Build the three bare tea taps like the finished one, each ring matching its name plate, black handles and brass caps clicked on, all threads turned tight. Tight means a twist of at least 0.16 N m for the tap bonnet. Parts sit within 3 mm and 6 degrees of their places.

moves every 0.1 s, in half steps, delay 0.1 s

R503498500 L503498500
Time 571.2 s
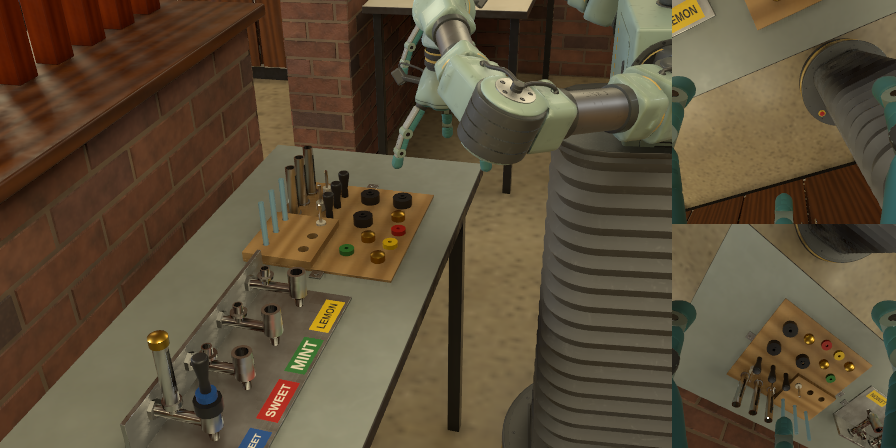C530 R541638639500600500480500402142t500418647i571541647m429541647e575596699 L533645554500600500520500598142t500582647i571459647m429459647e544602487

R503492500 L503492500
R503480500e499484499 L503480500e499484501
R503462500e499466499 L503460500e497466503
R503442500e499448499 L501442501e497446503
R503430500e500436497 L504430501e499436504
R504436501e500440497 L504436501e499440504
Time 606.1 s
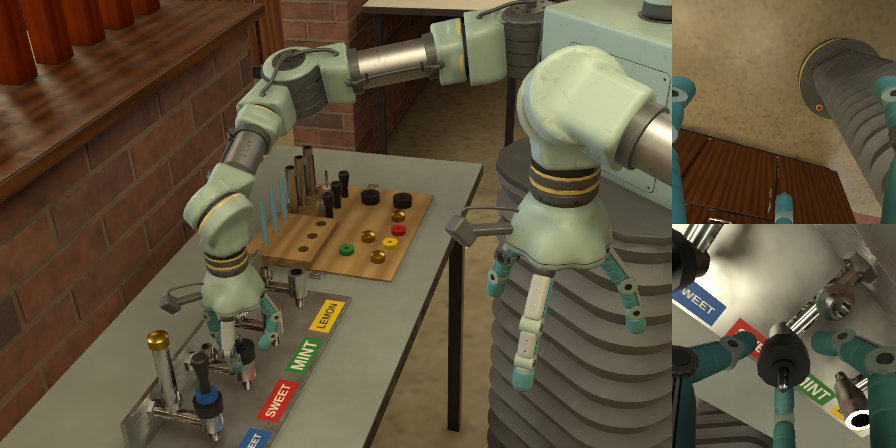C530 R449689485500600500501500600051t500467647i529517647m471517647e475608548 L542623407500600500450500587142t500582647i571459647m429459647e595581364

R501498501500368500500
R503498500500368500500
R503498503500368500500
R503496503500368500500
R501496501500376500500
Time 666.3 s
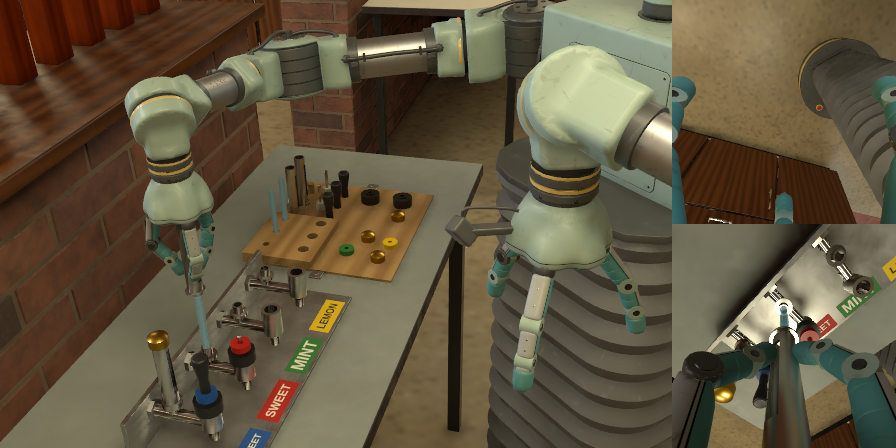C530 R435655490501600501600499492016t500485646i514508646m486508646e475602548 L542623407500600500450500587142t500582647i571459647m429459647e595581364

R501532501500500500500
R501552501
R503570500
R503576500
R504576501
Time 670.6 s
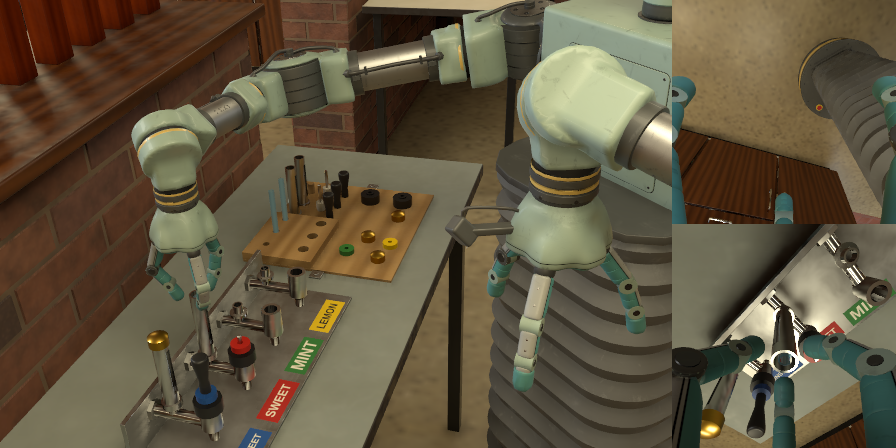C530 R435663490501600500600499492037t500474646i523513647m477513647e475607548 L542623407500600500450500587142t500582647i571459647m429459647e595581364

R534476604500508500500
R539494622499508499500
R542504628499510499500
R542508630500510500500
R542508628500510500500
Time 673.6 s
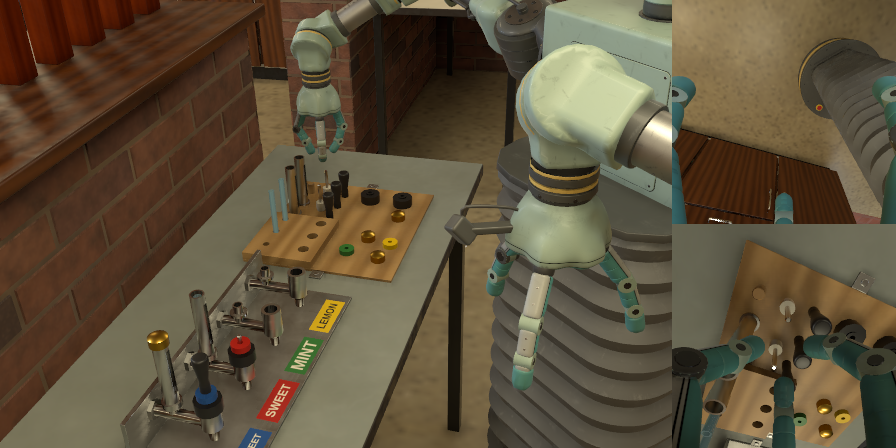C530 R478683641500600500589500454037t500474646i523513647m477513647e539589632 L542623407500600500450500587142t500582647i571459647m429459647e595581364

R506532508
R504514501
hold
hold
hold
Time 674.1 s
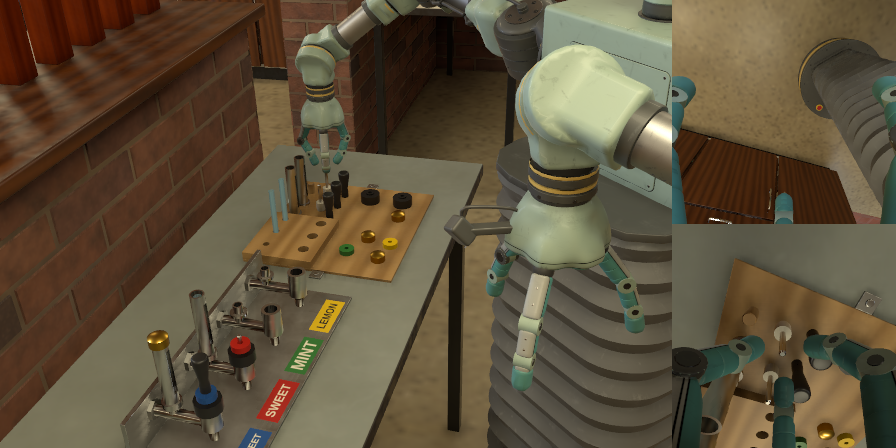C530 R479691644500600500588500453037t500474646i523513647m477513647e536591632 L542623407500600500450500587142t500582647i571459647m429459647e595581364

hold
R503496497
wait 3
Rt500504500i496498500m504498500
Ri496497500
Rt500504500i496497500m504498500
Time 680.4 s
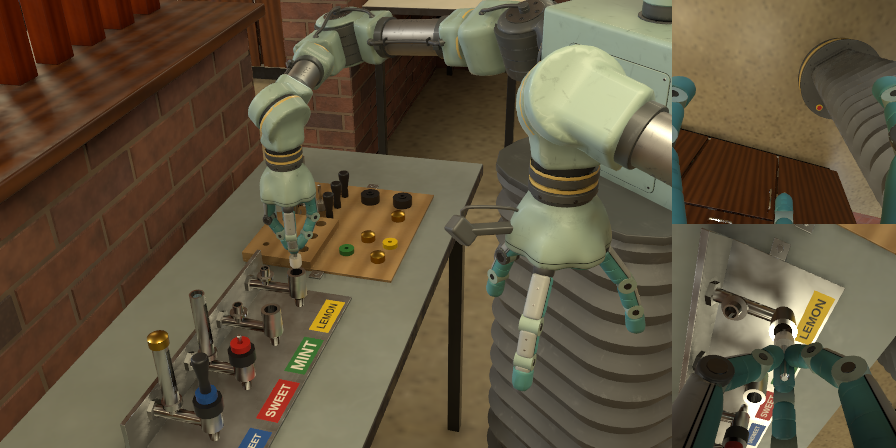C530 R468676537500600500588500453002t500491646i508505646m492504646e495608602 L542623407500600500450500587142t500582647i571459647m429459647e595581364

hold
hold
R500500500
R501510501
R501518501
R503520500
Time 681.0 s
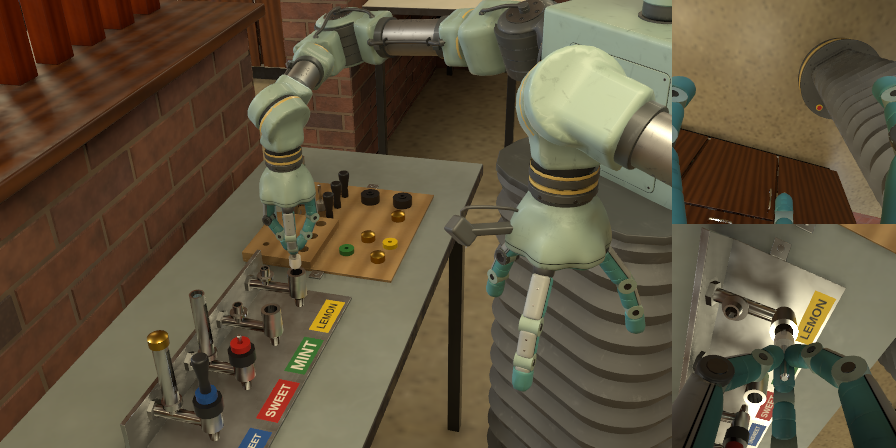C530 R467676537500600500588500453002t500491646i508505646m492504646e495609601 L542623407500600500450500587142t500582647i571459647m429459647e595581364

R503518500500500500500
R503530500
R503544500
R503542500
R503528500m509494495
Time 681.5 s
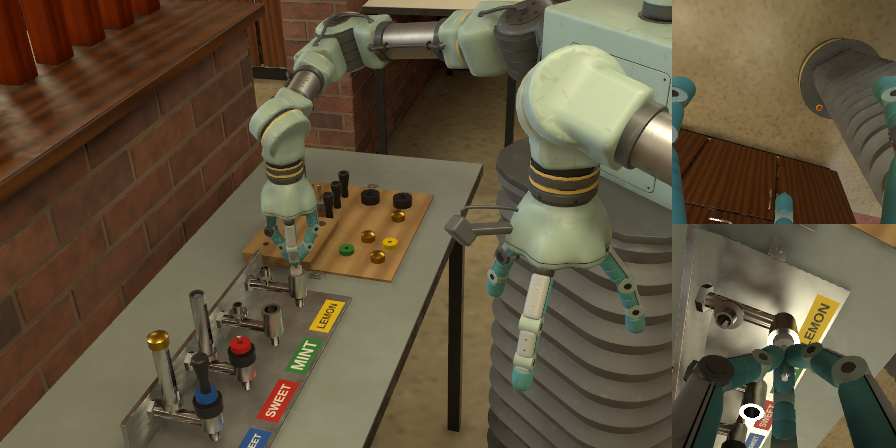C530 R467683537500600500588500453002t500491646i508505646m492504646e495611601 L542623407500600500450500587142t500582647i571459647m429459647e595581364

R503510500
R503502500
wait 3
Rt500504498i495497497m505497497
R503496500t500499500i499500500m501500500
Rt500498500i501501500m499501500
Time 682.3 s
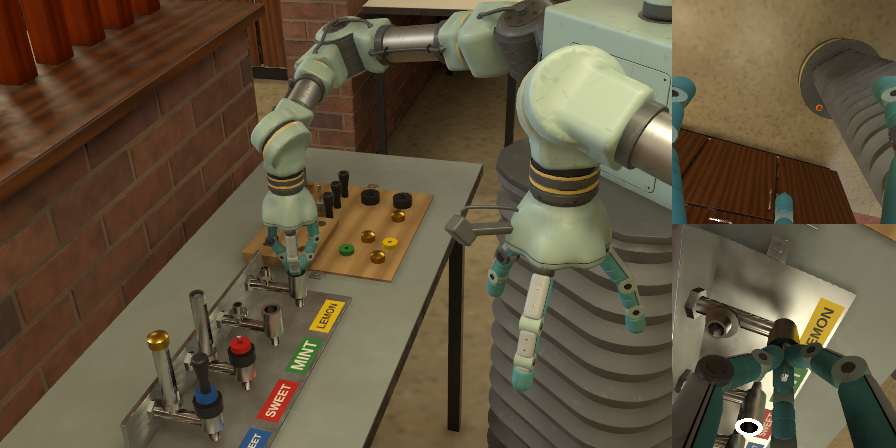C530 R467686537500600500588500453003t500490646i508505647m492504647e495613600 L542623407500600500450500587142t500582647i571459647m429459647e595581364

R501492501t500497500i502501500m498501500
R506478508500498500500t500497500i503502500m497502500
R512462517500496500500t500493500i507504500m492505500
R525448537500492500500t500485500i514508500m486508500
R537444557500488500500t500479500i519511500m481511500
R550462581500482500500m485509500
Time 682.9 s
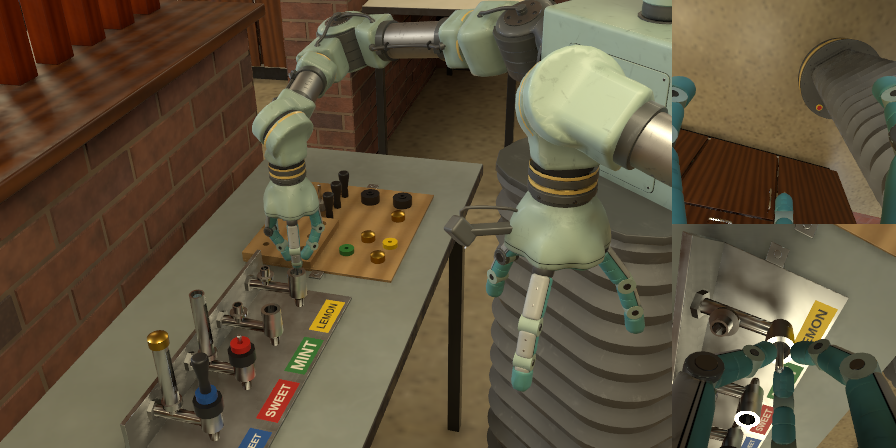C530 R469682539501600500589500455019t500482647i515509647m485509647e497610603 L541623407500600500450500587142t500582647i571459647m429459647e595581364

R561486596500476500500
R567508607500474500500
R567516610500474500500
R568518608500474500500
R568518608500474500500
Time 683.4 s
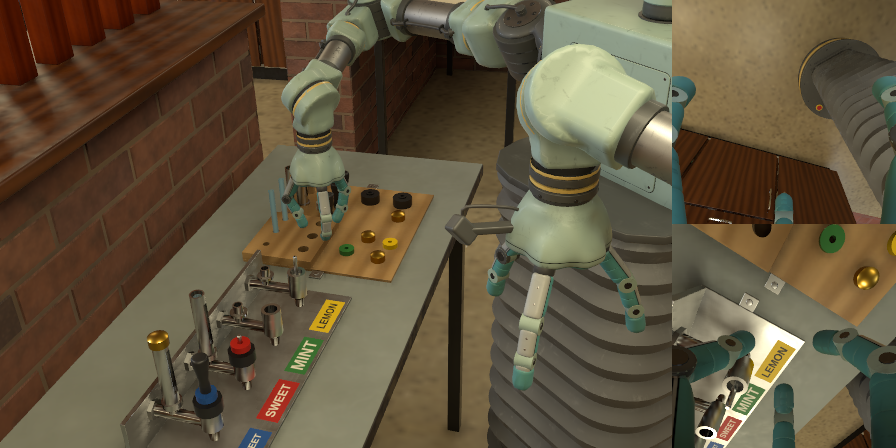C530 R480679559500600500595500470054t500465647i530517647m470517647e512601619 L542623407500600500450500587142t500582647i571459647m429459647e595581364

R568520608500474500500
R568520608500474500500
R568522608500474500500e586450532
R567522607500474500500e581454525
R567526607500476500500
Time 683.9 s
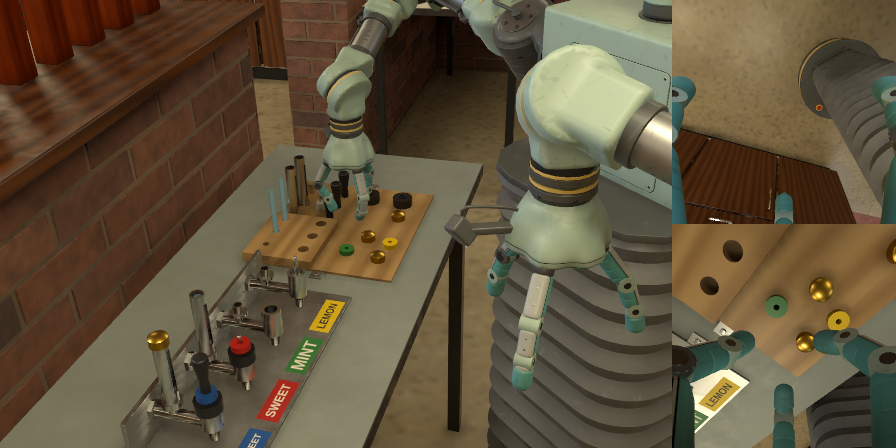C530 R494684583500600500599500489054t500465647i531517647m470517647e532588630 L542623407500600500450500587142t500582647i571459647m429459647e595581364

R567528607500476500500
R567528607500476500500
R567528607501474501500
R565530606501474501500
R567530604500474500500
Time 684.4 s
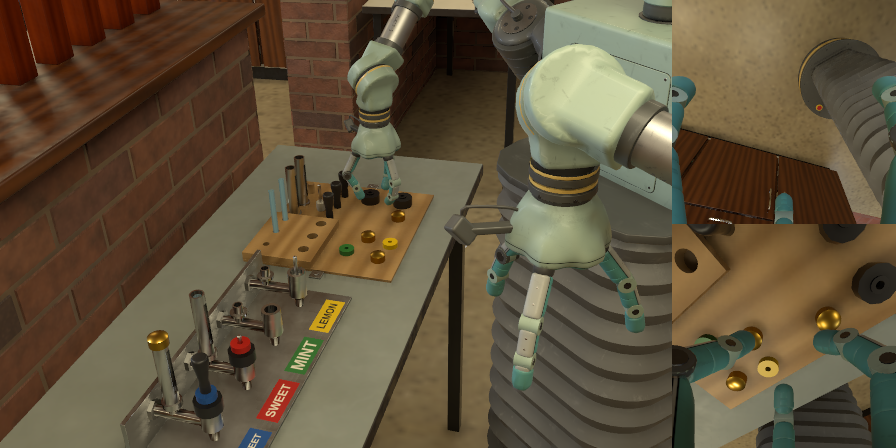C530 R507690606500600500600500508054t500465647i531517647m470517647e546579633 L542623407500600500450500587142t500582647i571459647m429459647e595581365

R559528597500478500500e523490502
R553528586500480500500e518498504
R537530560501486501500
R524532533
R510524512
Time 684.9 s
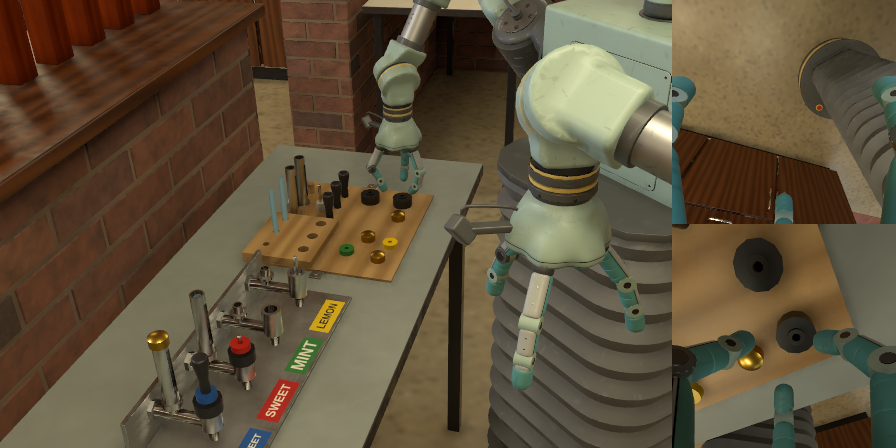C530 R519697626500600500597500524054t500465647i531517647m470517647e551576633 L542623407500600500450500587142t500582647i571459647m429459647e595581364

hold
hold
hold
hold
R501510499
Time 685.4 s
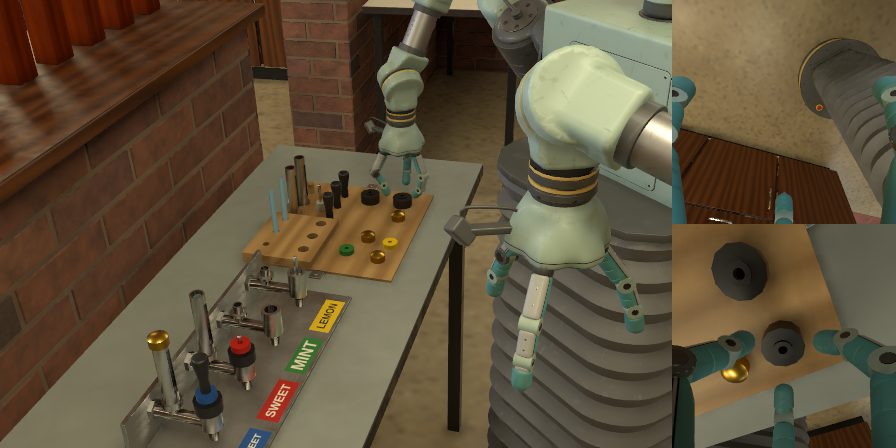C530 R520700628500600500597500525054t500465647i531517647m470517647e550578634 L541623407500600500450500587142t500582647i571459647m429459647e595581364

R501522499
R500536497
R501536499
R501526499500498500500
R503512500
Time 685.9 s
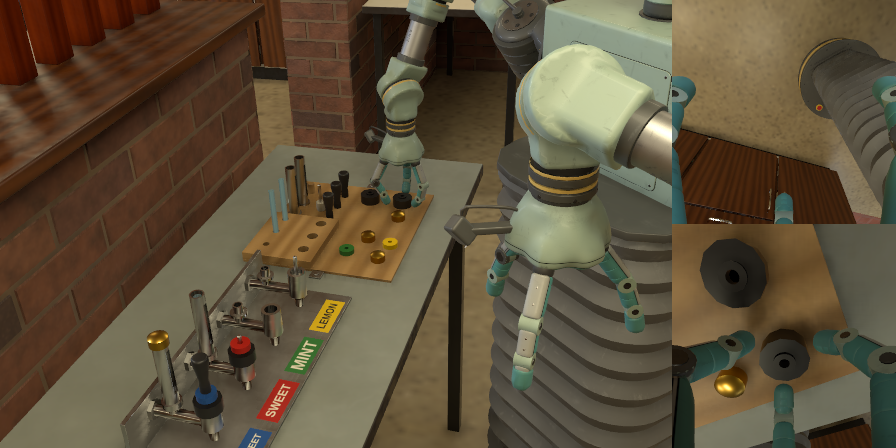C530 R519706628500600500597500525054t500465647i531517647m470517647e547582634 L541623407500600500450500587142t500582647i571459647m429459647e595581364

hold
hold
hold
Rt500504500i496498500m504498500
Rt500505500m505497500
Rt500505500i495498500
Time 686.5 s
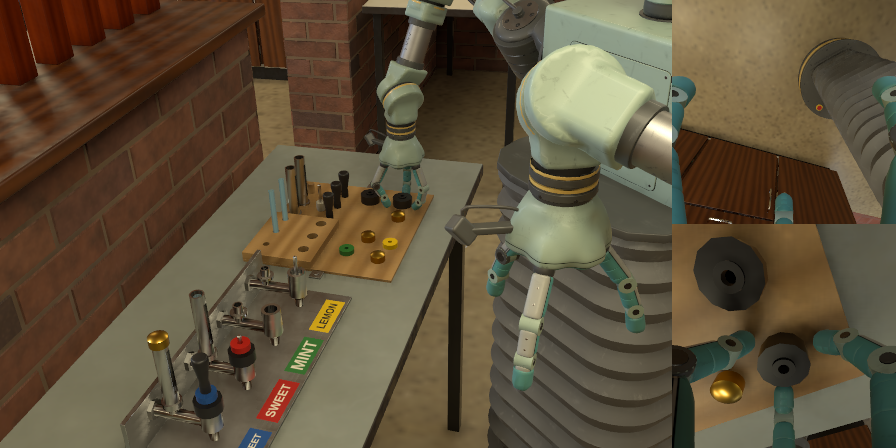C530 R519707628500600500597500525053t500466647i530517647m470517647e546583634 L542623407500600500450500587142t500582647i571459647m429459647e595581364

Rt500505500i496497500m505497500
Rt500505500i496497500m505497500
Rt500505500i496497500m505497500
Rt500505500i495498500m505497500
Rt500505498i492496497m507496497
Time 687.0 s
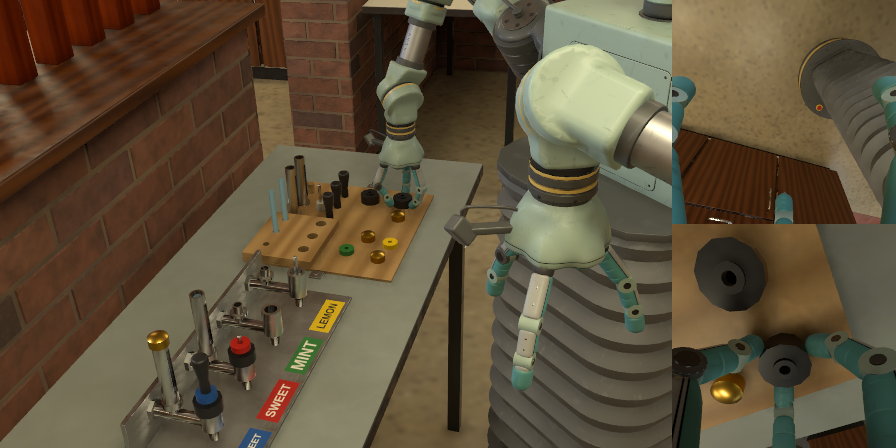C530 R519707628500600500597500525039t500473647i525514647m477513647e546583634 L542623407500600500450500587142t500582647i571459647m429459647e595581364

Rt500515493i480489490m520489489
Rt500524488i470482481m530482480
R501494499t500526487i468482479m532482479
R500480494
R494464486500496500500m530482480
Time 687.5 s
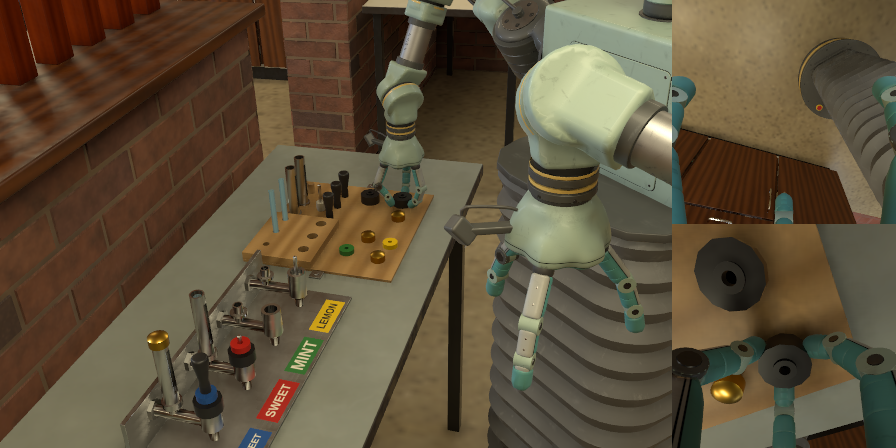C530 R519707628500600500597500525034t500475646i523512646m479513646e546583634 L541623407500600500450500587142t500582647i571459647m429459647e595581364

R482452464500488500500
R467446439500480500500
R452446416500472500500
R445448404500468500500e480496495
R442452396500466500500
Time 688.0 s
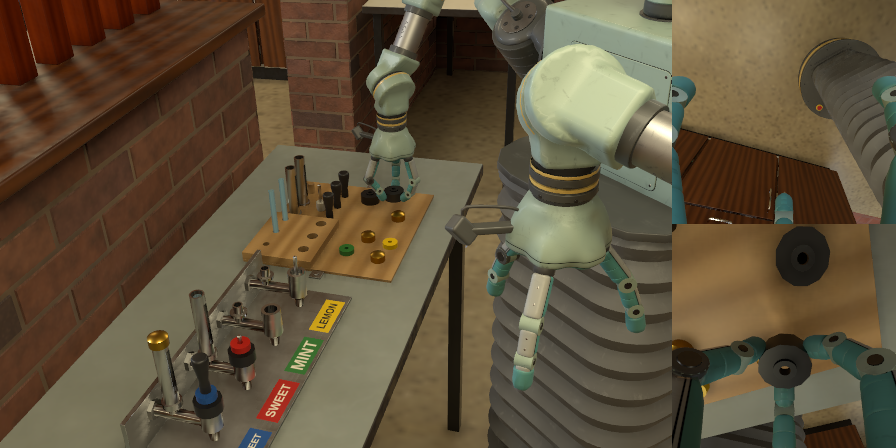C530 R513698617500600500593500537034t500475646i523513646m479513646e546578633 L542623407500600500450500587142t500582647i571459647m429459647e595581364

R440454394500464500500
R439456393500464500500
R439458393500464500500
R440458391500464500500
R439460393499464501500
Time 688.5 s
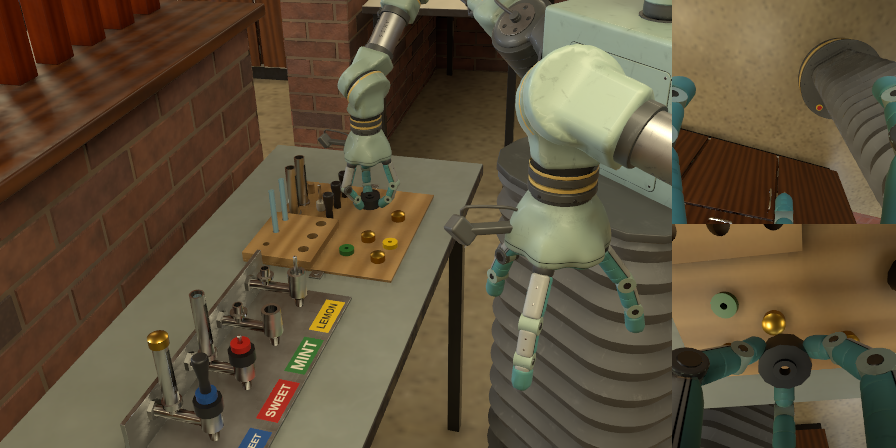C530 R500689594500600500580499560034t500475646i523513646m479512646e538581631 L541623407500600500450500587142t500582647i571459647m429459647e595581365

R439460393499464501500
R439462393499464501500
R440462391500464500500
R439464390500464500500
R439466390500464500500
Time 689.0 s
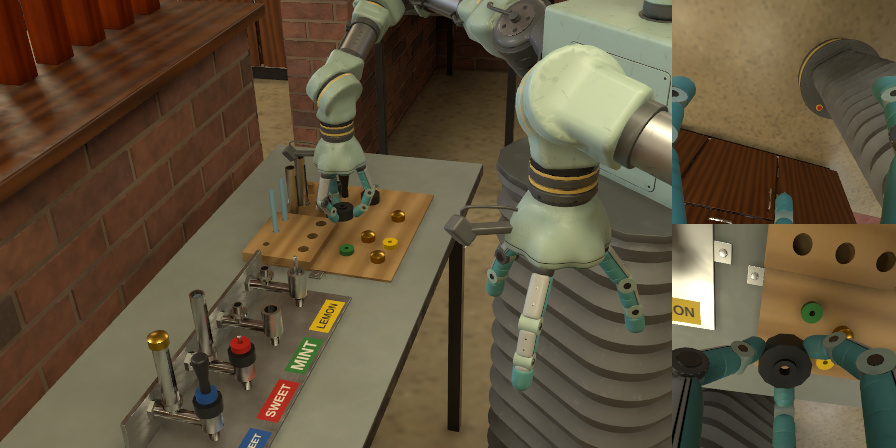C530 R487681571500600500561500579034t500475646i523513646m479512646e523591626 L542623407500600500450500587142t500582647i571459647m429459647e595581364

R439468390500464500500
R437468391500464500500
R437470391500464500500e409554419
R443472400499466501500e417542416
R452478411500470503500e428530421
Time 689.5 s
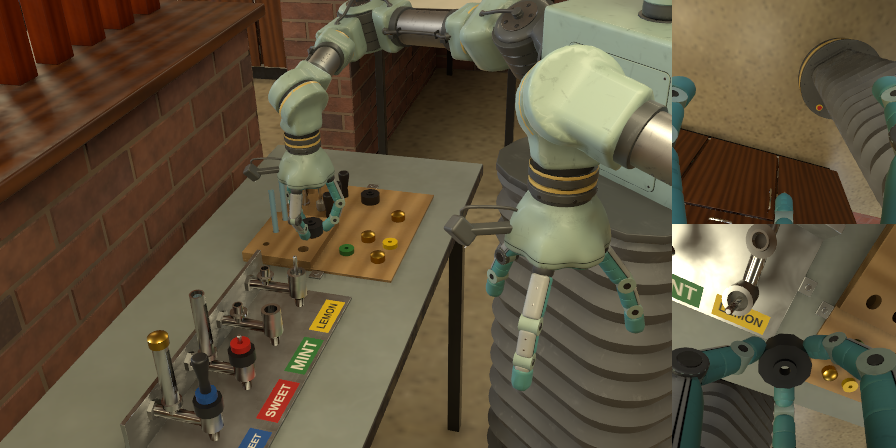C530 R473675548501600500538500592034t500475646i523513646m479512646e505606613 L541623407500600500450500587142t500582647i571459647m429459647e595581364

R467496439501480501500e450522442
R482512464500488500500e471522461
R494516486e487512482
R501510496499498501500
hold
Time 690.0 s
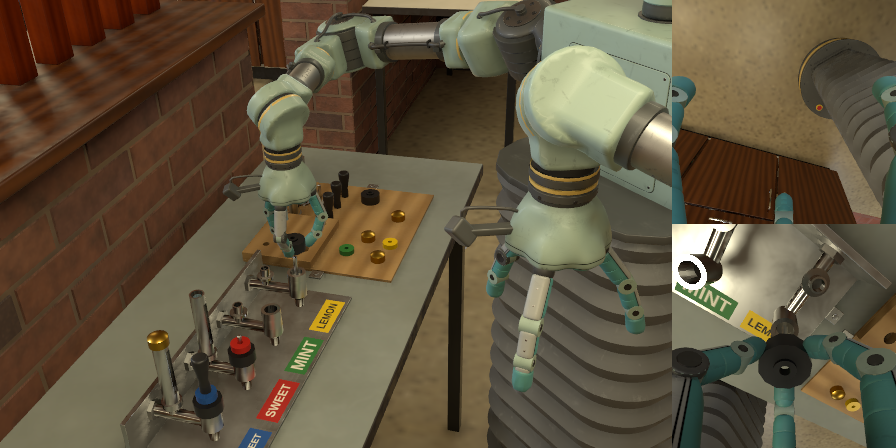C530 R468675537501600500526500596034t500475646i523513646m479512646e495611602 L542623407500600500450500587142t500582647i571459647m429459647e595581364

hold
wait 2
R500500500
R501508501
R503518500
R503518500
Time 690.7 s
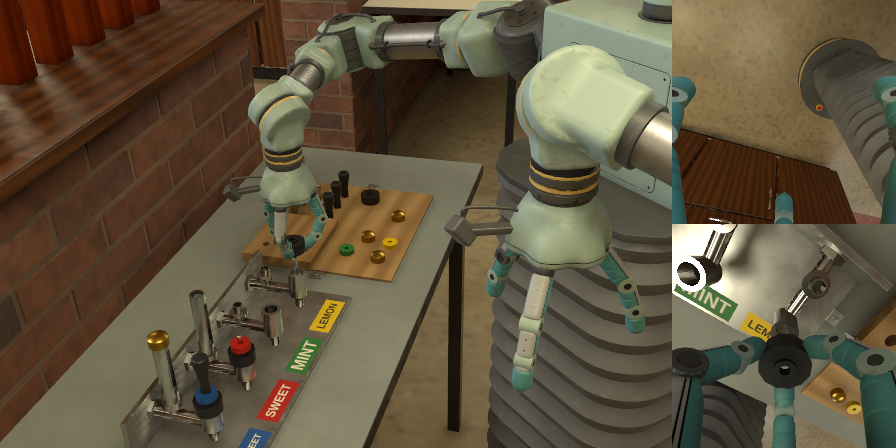C530 R467676537500600500526500596034t500475646i523513646m479512646e495611602 L542623407500600500450500587142t500582647i571459647m429459647e595581364

R503518500
R503532500
R503550500
R503548500
R503530500500498500500
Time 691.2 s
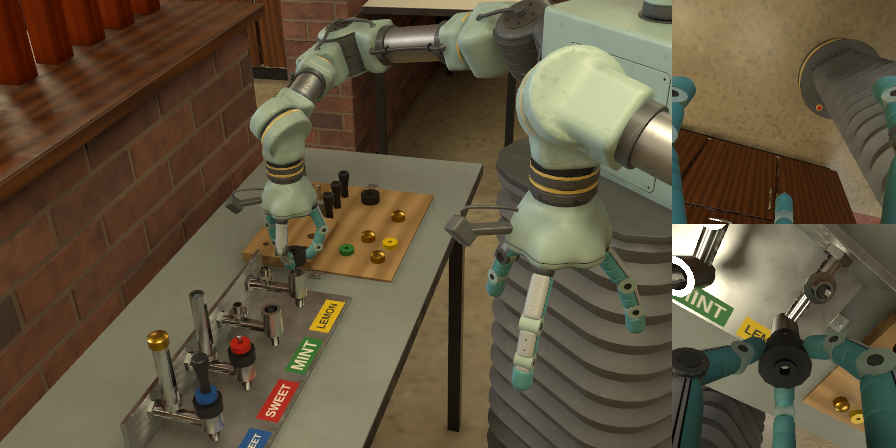C530 R467683537500600500526500596034t500475646i523513646m479512646e496614601 L542623407500600500450500587142t500582647i571459647m429459647e595581364

R503512497500484500500
R503504497500470500500
R504502498500458500500
R506500500500454500500t500525487i468483480m529481481
R504500501500454500500
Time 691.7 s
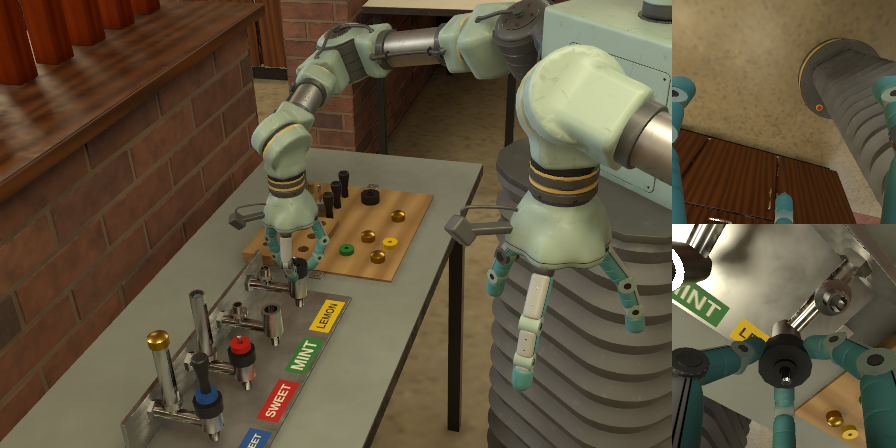C530 R468687537500600500513500599034t500475646i523513646m479513646e495616600 L542623407500600500450500587142t500582647i571459647m429459647e595581364

R504500504500454500500
R502500504500454500500
R500500503500452500500
R500500500500452500500
R500502497500456500500
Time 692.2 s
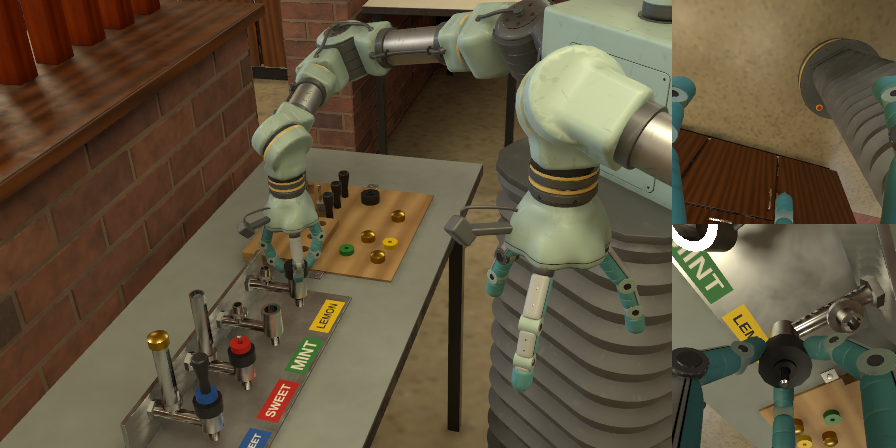C530 R468688537500600500478500598034t500476646i522513646m478512646e495615601 L541623407500600500450500587142t500582647i571459647m429459647e595581364

R501502499500468500500
R503502500
R503500500i469482480m531482480
hold
hold
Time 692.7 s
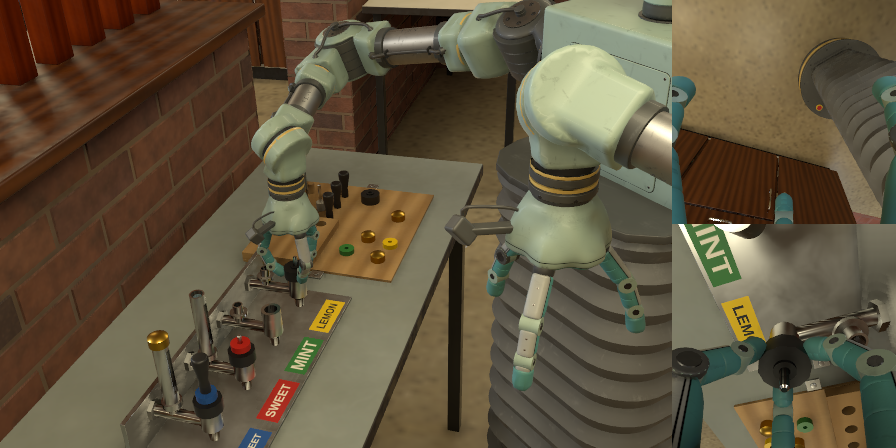C530 R467689537500600500458500591034t500476646i522514646m478512646e495614600 L542623407500600500450500587142t500582647i571459647m429459647e595581364

R503500500500542500500
R503500500500586500500
R503500500500620500500
R503500500500628500500
R501500499500630500500
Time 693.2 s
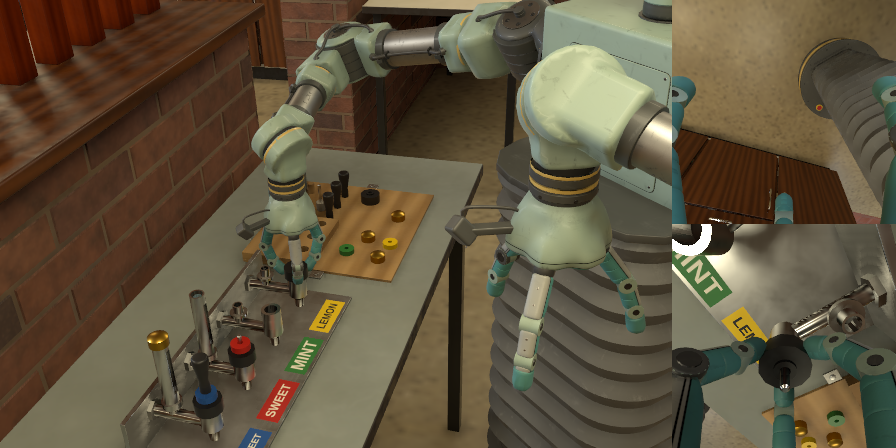C530 R468689537500600500494500600034t500476646i522513646m479513646e495616600 L542623407500600500450500587142t500582647i571459647m429459647e595581364

R501500499500632500500
R501500499500632500500
R503500500500632500500
R503500500500630500500
R503498500500630500500
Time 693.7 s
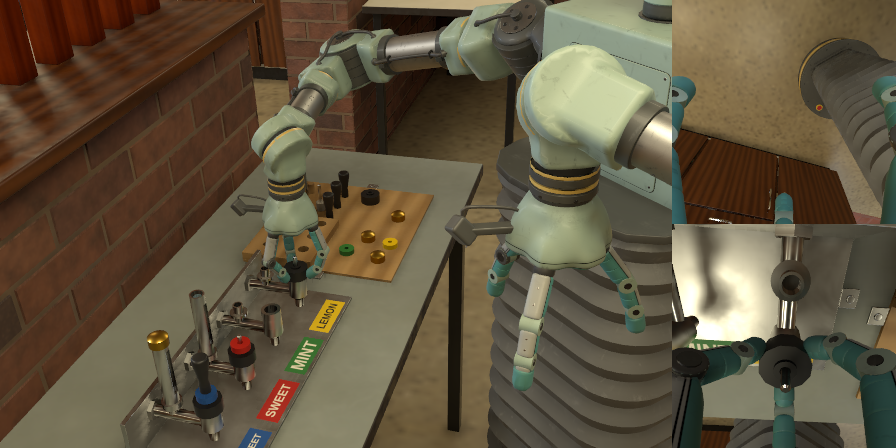C530 R467689537500600500578500563034t500476646i522513646m479513646e497619600 L542623407500600500450500587142t500582647i571459647m429459647e595581364

R503500500500630500500
R501500501500632500500
R501500501500630500500
R501498501500630500500
R503498500500630500500
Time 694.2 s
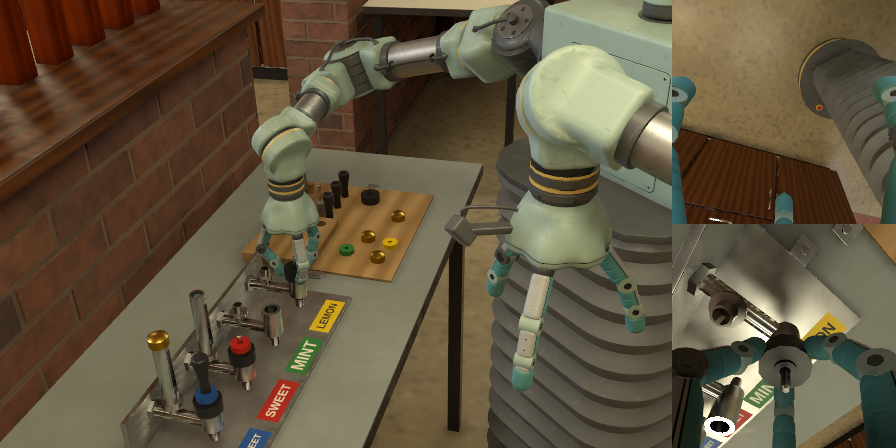C530 R467689537500600500596500473034t500476646i522513646m479513646e498623600 L542623407500600500450500587142t500582647i571459647m429459647e595581364

R503498500500630500500
R503500500500630500500
R503500500500630500500
R503498500500630500500
R503498500500630500500
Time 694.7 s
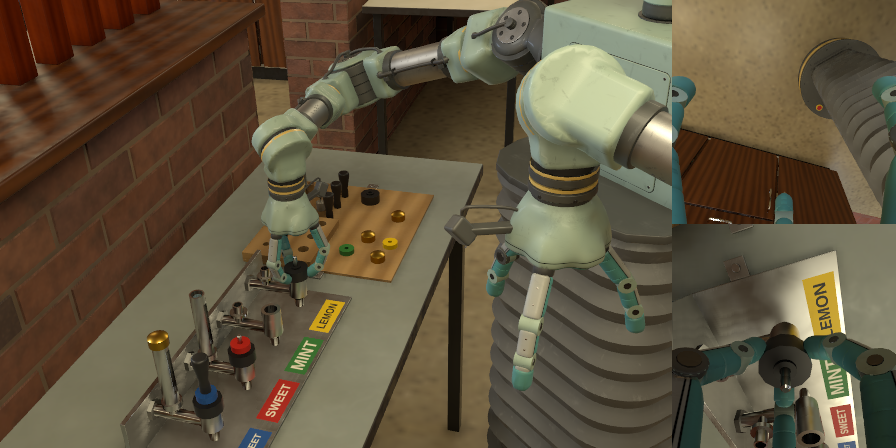C530 R467689537500600500533500406034t500476646i522513646m479513646e500629600 L542623407500600500450500587142t500582647i571459647m429459647e595581364

R503498500500630500500
R503498500500622500500
R503498500500588500500
hold
hold
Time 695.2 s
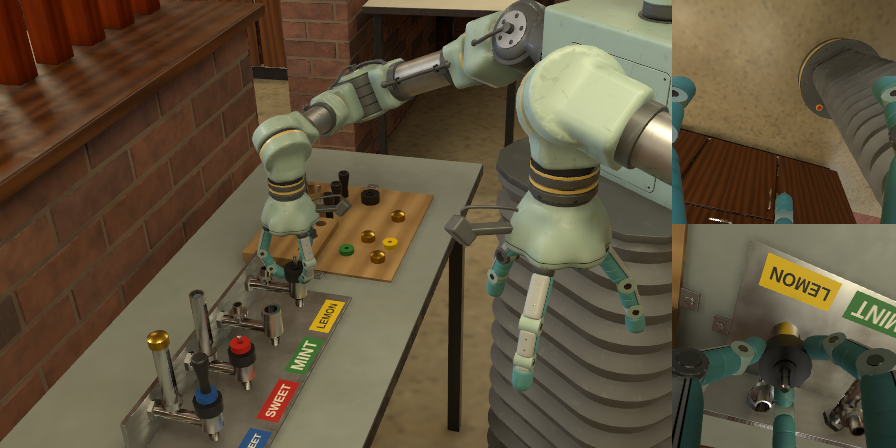C530 R467689537500600500447500415034t500476646i522513646m479513646e502635598 L542623407500600500450500587142t500582647i571459647m429459647e595581364

hold
hold
R503498500500496500500t500513495i483490492m517490492
R503498500500494500500t500499500i499500500m501500500
R503496500500492500500t500498500i501501500m499501500
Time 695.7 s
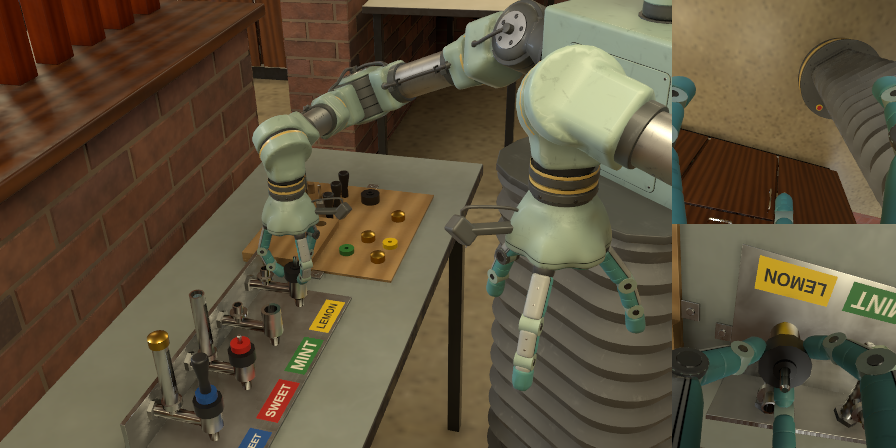C530 R467689537500600500443500418035t500475646i523513646m478513646e502635598 L542623407500600500450500587142t500582647i571459647m429459647e595581364

R503496500500484500500t500498500i502501500m498501500
R503498500500450500500t500497500i503501500m498502500
R503498500500410500500t500495500i505502500m495503500
R503498500500380500500t500494500m495504500
R503496500500370500500t500496500
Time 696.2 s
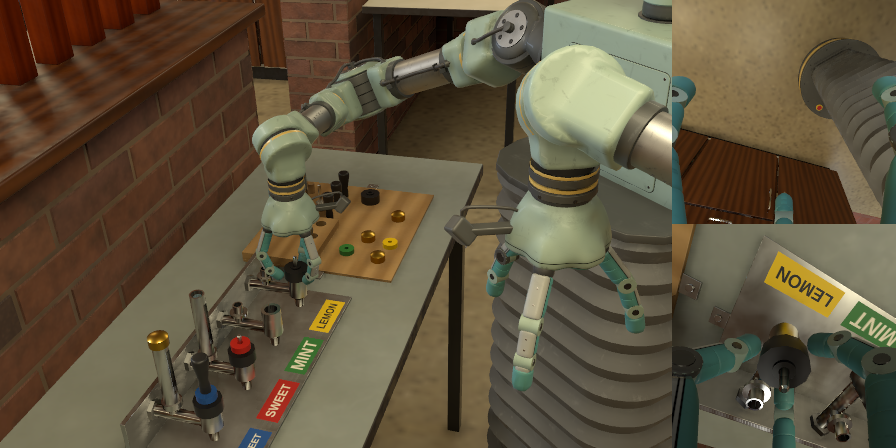C530 R467689537500600500474500404045t500470646i527515646m474515647e501633599 L542623407500600500450500587142t500582647i571459647m429459647e595581364

R503496500500368500500m498501500
R503496500500368500500
R503496500500368500500
R501496499500366500500
R501496501500366500500
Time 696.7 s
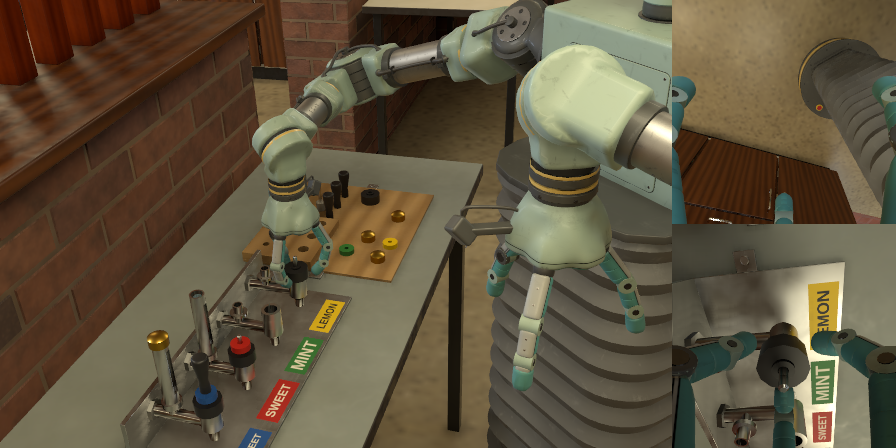C530 R468689537500600500565500424051t500467646i529516646m471517647e499626600 L542623407500600500450500587142t500582647i571459647m429459647e595581364

R501498501500366500500
R503498500500368500500
R503498500499368499500
R503496500500368500500
R501496501500366500500
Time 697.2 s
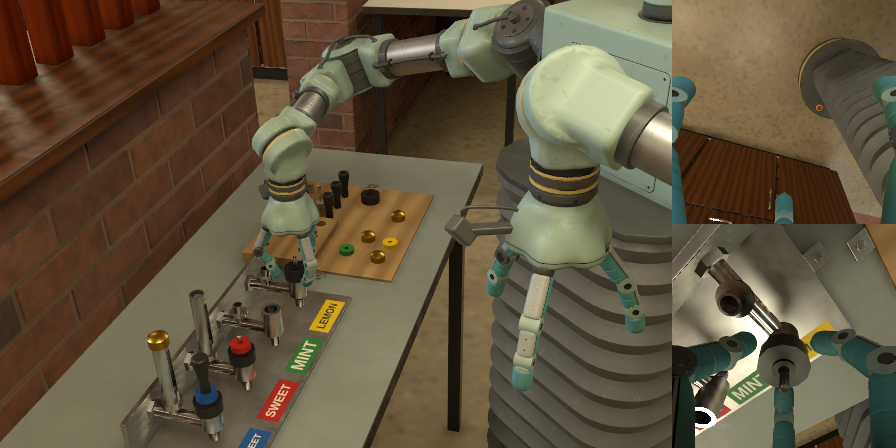C530 R467689537500600500599500511051t500467646i529516646m471517647e497621600 L542623407500600500450500587142t500582647i571459647m429459647e595581364

R503496500500366500500
R501496499500366500500
R503498500500368500500
R503498500500366500500
R503498500500366500500
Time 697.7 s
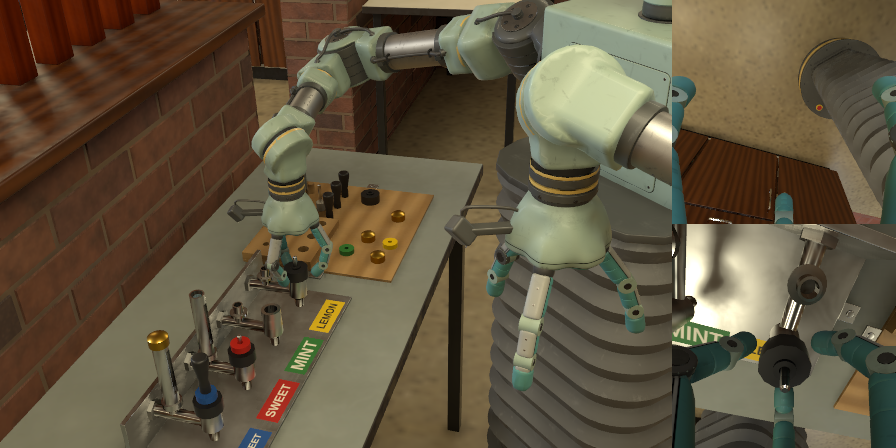C530 R467689537500600501546500589051t500467646i529516646m471517647e496617600 L542623407500600500450500587142t500582647i571459647m429459647e595581364

R503496500499366499500
R501496501500368500500
R501496501500368500500
R503496500500366500500
R501496499500366500500
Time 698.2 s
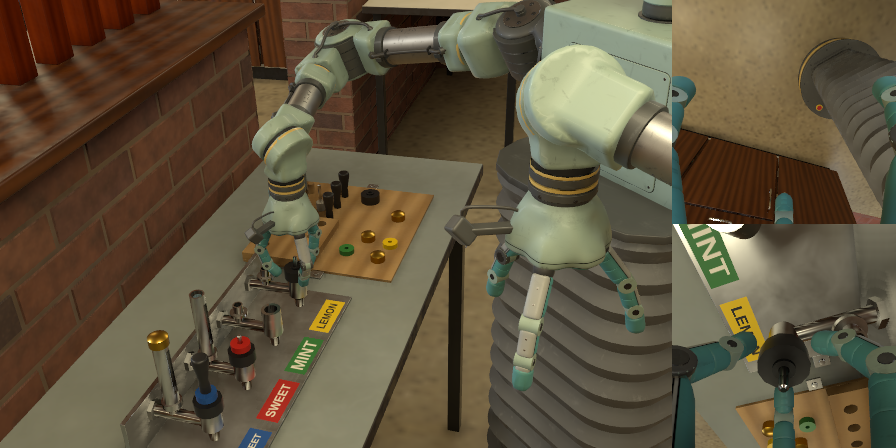C530 R467689537500600500452500588051t500467646i529516646m471517647e495614600 L542623407500600500450500587142t500582647i571459647m429459647e595581364

R503498500500366500500
R503498500500374500500
R503498500500410500500
hold
hold
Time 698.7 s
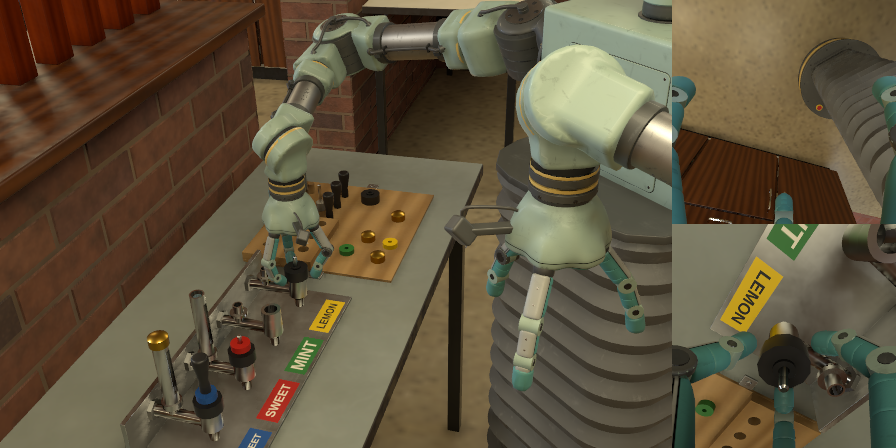C530 R467689537500600500402500521051t500467646i529516646m471517647e494611600 L542623407500600500450500587142t500582647i571459647m429459647e595581364

hold
R503496500500500500500
hold
Rt500503500i497498500m504498500
R503498500500504500500t500504500i496498500
R503498500500506500500i496498500m504497500
R503500500500508500500t500504500i496498500m504497500
R503500500500516500500t500504500i496498500m504497500
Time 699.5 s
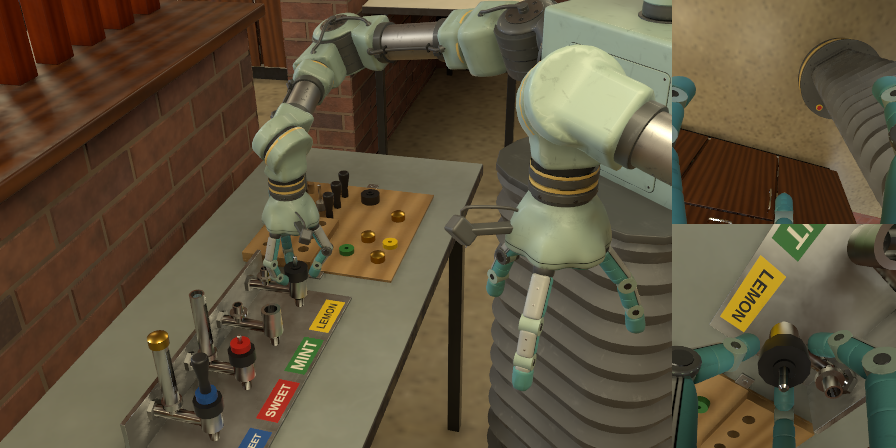C530 R467689537500600500402500519044t500470646i526515646m474515647e494611600 L542623407500600500450500587142t500582647i571459647m429459647e595581364

R501498501500550500500i496498500m505498500
R503498500500588500500t500504501i499499500m501500500
R503498500500618500500t500504499i494497498m506496498
R501498499500630500500t500514494i480490491m519488490
R500498500500632500500t500523488i469484481m530481481
